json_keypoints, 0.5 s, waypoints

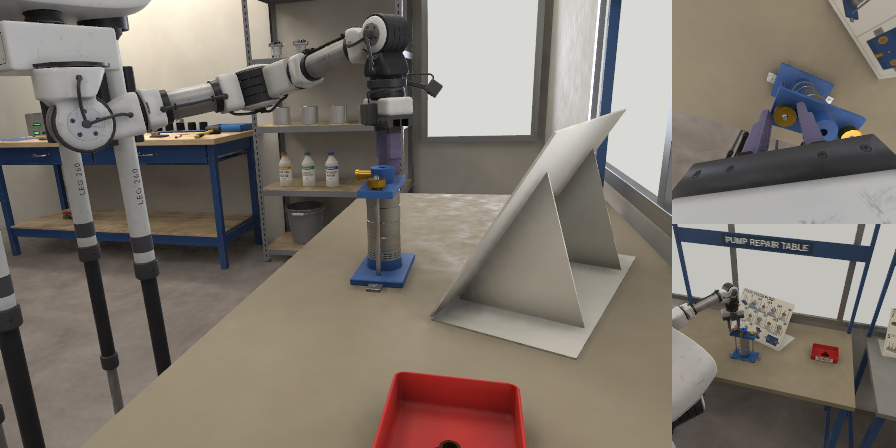R 736 291 181, 1 0 -100, 82 -58 1, 36. Base. Camera 1200 -474 322, -59 76 -26, 80 60 -5
{"arm": {"points": [735.2, 291.8, 300.6, 713.6, 307.5, 180.4, 759.2, 275.4, 180.9]}, "base": [0.0, 0.0, 0.000]}

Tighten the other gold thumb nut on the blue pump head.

{"arm": {"points": [736.1, 291.1, 301.0, 712.1, 277.9, 180.9, 761.3, 304.2, 181.2]}, "base": [-0.1, 0.1, 0.000]}
